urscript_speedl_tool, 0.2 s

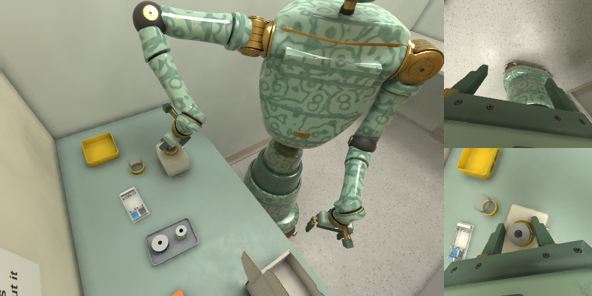R -175 609 559, -51 82 27, 47 0 88, 50. L 444 837 315, 0 100 0, -97 0 23, 110. Base. Camera 1554, 4 75 66, 100 -5 0

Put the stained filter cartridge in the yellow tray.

speedl(in_tool([-0.001, 0.000, 0.003, 0.00, 0.00, 0.00]), a=5) # right
rq_move(138) # right
speedl(in_tool([0.000, 0.000, 0.000, 0.00, 0.00, 0.00]), a=5) # left
rq_move(0) # left
set_base([0.000, 0.000, 0.00])
